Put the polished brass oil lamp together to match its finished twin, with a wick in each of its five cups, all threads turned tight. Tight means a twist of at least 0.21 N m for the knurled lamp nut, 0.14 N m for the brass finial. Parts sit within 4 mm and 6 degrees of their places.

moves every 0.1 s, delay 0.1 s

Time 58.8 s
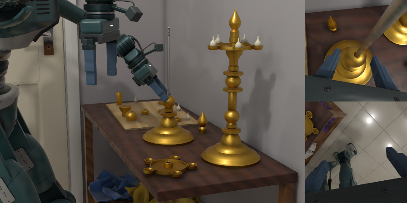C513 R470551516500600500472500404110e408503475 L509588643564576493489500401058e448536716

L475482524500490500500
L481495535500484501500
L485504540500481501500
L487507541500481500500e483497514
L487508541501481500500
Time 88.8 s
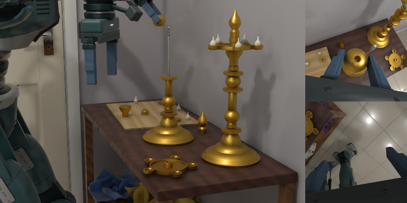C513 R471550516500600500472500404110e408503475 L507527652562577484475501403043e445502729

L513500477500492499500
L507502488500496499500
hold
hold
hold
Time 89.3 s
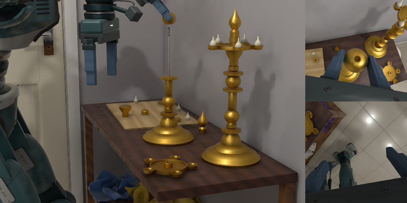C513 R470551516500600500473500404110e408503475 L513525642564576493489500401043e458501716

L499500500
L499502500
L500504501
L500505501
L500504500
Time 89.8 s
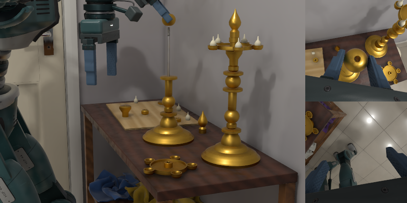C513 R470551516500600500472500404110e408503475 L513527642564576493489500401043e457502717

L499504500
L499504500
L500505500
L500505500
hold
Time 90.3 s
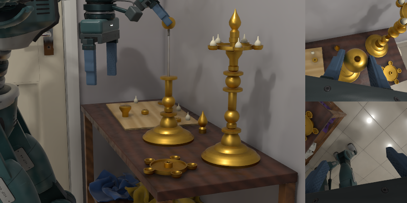C513 R470551516500600500472500404110e408503475 L513529642564576493489500401043e457503717

hold
hold
L500508500
L500519500
L500532501
L500541500e496517503
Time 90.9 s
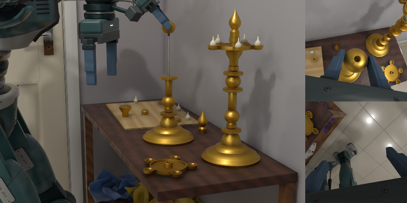C513 R470551516500600500472500404110e408503475 L513534642564576493489501401043e457505717

L500547500
L499549500
L499545500
L500538500
L500527500
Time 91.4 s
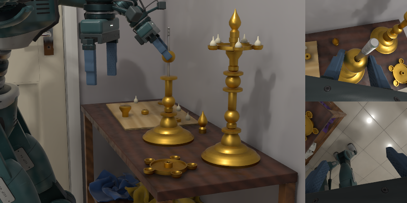C513 R470551516500600500472500404110e408502475 L513558642564576493489501401043e455517718

L499518500e499506499
L499509500
L500504500500500501515
hold
hold
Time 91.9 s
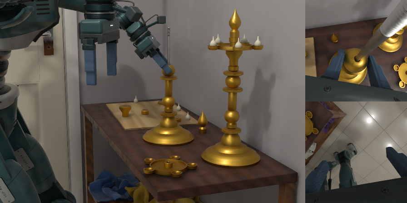C513 R470551516500600500472500404110e408503475 L513567642564576493489501401045e454521718

hold
hold
hold
L494492501
L486483503
L477474508500499500500
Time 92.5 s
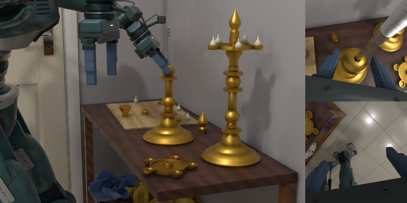C513 R471551516500600500472500404110e408503475 L512566642564577493489501401058e454520718

L474472516500497500512
L482487532500493500500
L494505548500490500500e468494529
L500516556500488500500
L501517557500488500500
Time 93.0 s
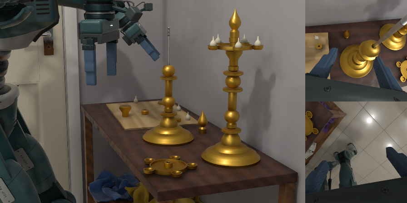C513 R470551516500600500472500404110e408503475 L503558656564577499498500400070e444516728

L501518556500488500500
L501518557500488500500
L501518556500488500500
L501519556500487500500
L501521554500487500500
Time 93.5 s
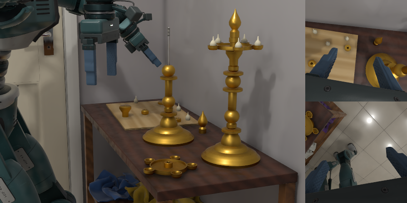C513 R470550516500600500472500404110e408503475 L503567686563577513520500402070e424514739

L501523554500488500500e480494506
L501525554500488500500
L501526552500488500500
L500529552500488500500
L500529552500488500500
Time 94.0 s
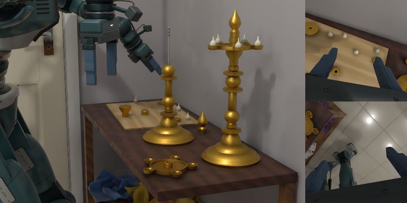C513 R470551516500600500472500404110e408502475 L503580715559577526541500409070e413513743

L500528551500488500500
L500528550500488500500
L500529549500488500500
L500528547500488500500
L500522539500490500500e509506497
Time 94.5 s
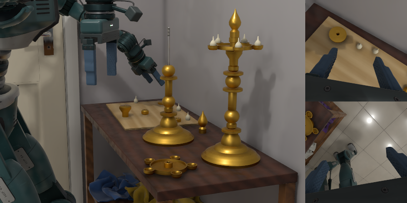C513 R470551516500600500472500404110e408502475 L502596742551577539560500420070e412515742

L500516529500493500500
L500509518500496500500
L499506509500498500500
L500502504
hold
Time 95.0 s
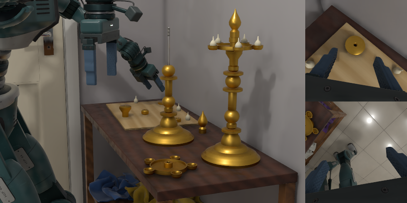C513 R470551516500600500472500404110e408502475 L502603756547577544569499428070e415518741

hold
hold
L504506503
L509514508
L515524512
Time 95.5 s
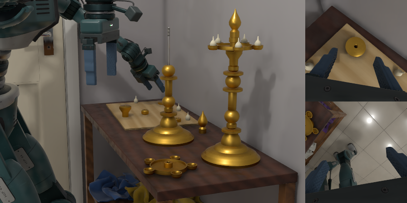C513 R470550516500600500472500404110e408502475 L503605757547576544569499428070e416518741

L518529515
L516526514
L512520511
L508512507
L504507504
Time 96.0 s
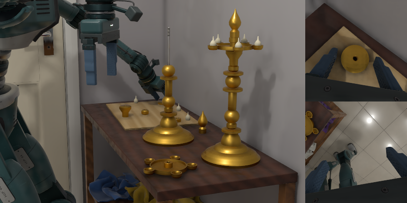C513 R470550516500600500472500404110e408502475 L511617764547577544569500428070e426527735

L502503502
hold
hold
L500500500500500501460
L500500500500500501460
L500500500500500500460
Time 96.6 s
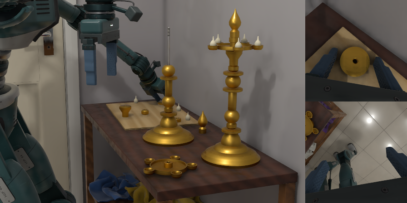C513 R470551516500600500472500404110e408502475 L511619765546577544569500428070e428529734

L500500499500500500460
L499500500500500500490
L500500500500500500490
L500500500500500500490
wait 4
L500489500
